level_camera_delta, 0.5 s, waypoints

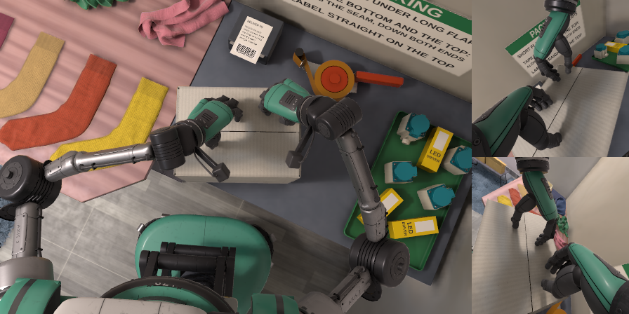R 80 937 206, 0 100 0, -79 0 61, 19, tips 15 29 125, 21 64 126, 4 61 125, -12 61 122, -27 64 109. L -31 950 174, 13 99 -6, -57 3 -82, 59, tips 12 -10 124, 21 -84 125, 4 -83 125, -13 -85 122, -28 -87 109. Base. Camera 1199, -1 99 12, 100 1 0

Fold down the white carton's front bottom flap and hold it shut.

R501460501500500500495t500503499i500497499m500500500r500500500l500500500 L501507501500500500501t505500501i500501500m500498501r500500500l500500500 B500500500
